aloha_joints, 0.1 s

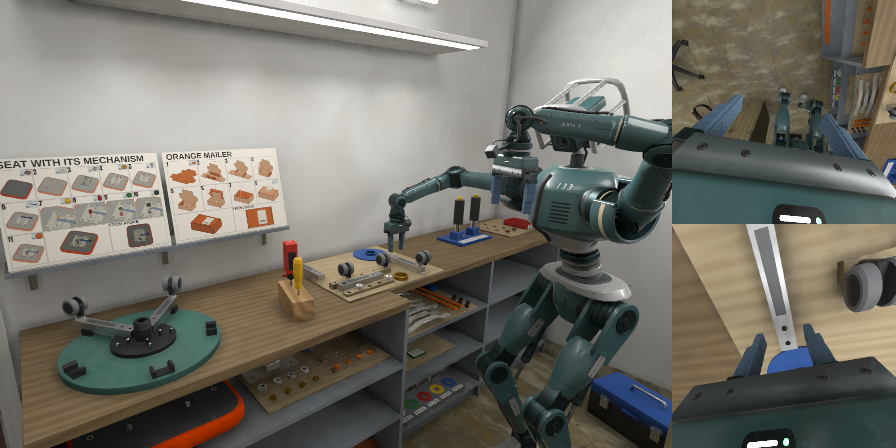R joints 91 78 -109 87 91 -73 -104, 419 -503 860, -1 0 -100, 92 39 -1, 52. L joints 144 39 -120 92 130 -97 44, 431 213 1202, 0 0 -100, 0 -100 0, 110. Torso joints 387. Base. Camera 1118 1078 1408, -25 -93 -25, -97 26 1
[2.506, 0.676, -2.092, 1.598, 2.261, -1.695, 0.774, 1.00, 1.594, 1.354, -1.901, 1.516, 1.593, -1.272, -1.811, 0.48, 0.387, 0.000, 0.000, 0.000]

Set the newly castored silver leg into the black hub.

[2.506, 0.675, -2.092, 1.597, 2.261, -1.695, 0.774, 1.00, 1.577, 1.347, -1.904, 1.508, 1.594, -1.253, -1.803, 0.39, 0.387, 0.000, 0.000, 0.000]
